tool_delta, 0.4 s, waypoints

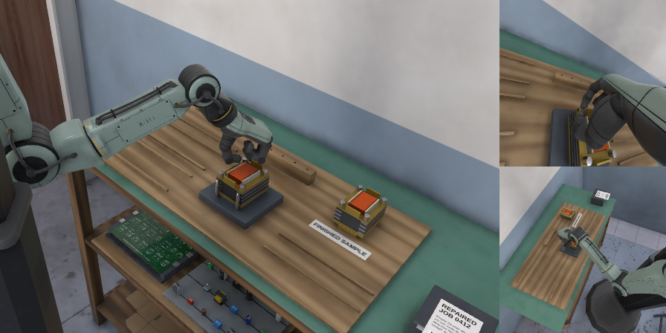R 46 655 899, 1 100 1, 94 -1 34, 7, tips 27 38 128, 28 74 131, 8 54 76, -13 51 68. Base. Camera 744, 5 59 80, 100 -9 0

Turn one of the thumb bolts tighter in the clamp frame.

R503502499500500468499t495500501i497500500m500499512r500498511 B500500500
